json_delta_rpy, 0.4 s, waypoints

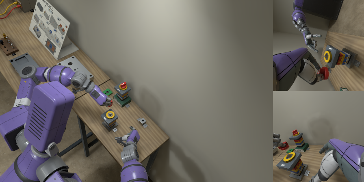R 485 -95 122, -2 72 -70, 100 2 0, 62, tips 15 -6 124, 15 99 126, 6 44 74, -10 40 66. L 526 96 166, 66 -15 -74, 18 98 -4, 2, tips 15 -34 124, 18 -57 126, 7 -45 63, -10 -43 56. Base. Camera 52 -519 1310, 45 40 -80, 75 -66 9

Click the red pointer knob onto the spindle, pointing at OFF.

{"right": {"position": {"x": -0.1, "y": -0.1, "z": 0.0}, "thumb": {"thumb_x": 0.0, "thumb_y": 0.1, "thumb_z": 0.0}, "index": {"index_x": -0.8, "index_y": -0.2, "index_z": 0.0}, "middle": {"middle_x": 0.0, "middle_y": 0.0, "middle_z": 0.1}, "ring": {"ring_x": 0.0, "ring_y": 0.7, "ring_z": -0.3}}, "left": {"position": {"x": -30.7, "y": -48.6, "z": 0.7}, "rotation": {"roll": -3.0, "pitch": 0.5, "yaw": 11.1}, "grip": 0.00, "thumb": {"thumb_x": 3.0, "thumb_y": -17.0, "thumb_z": -5.0}, "index": {"index_x": 1.6, "index_y": 17.7, "index_z": -7.4}, "middle": {"middle_x": 0.0, "middle_y": 0.0, "middle_z": -0.1}, "ring": {"ring_x": 0.0, "ring_y": -0.1, "ring_z": 0.0}}, "base": {"forward": -0.2, "left": 0.1, "turn_left": 0.0}}
